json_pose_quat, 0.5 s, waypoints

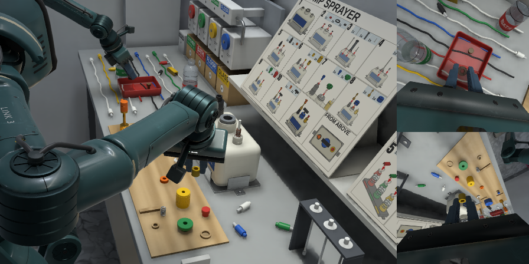R 399 -266 188, 24 44 -87, -88 47 -1, 16. L 440 496 61, 48 11 -87, 22 -98 0, 21. Base. Camera 119 -933 689, 33 80 -50, 94 -35 7
{"right": {"position": [0.399, -0.266, 0.188], "rotation": [0.221, -0.499, 0.828, 0.130], "gripper": 0.016}, "left": {"position": [0.440, 0.496, 0.061], "rotation": [0.029, -0.961, -0.106, -0.254], "gripper": 0.021}, "base": [0.000, 0.000, 0.000]}

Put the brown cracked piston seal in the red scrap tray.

{"right": {"gripper": 0.011}, "left": {"position": [0.441, 0.494, 0.016], "rotation": [0.029, -0.961, -0.107, -0.254], "gripper": 0.040}}
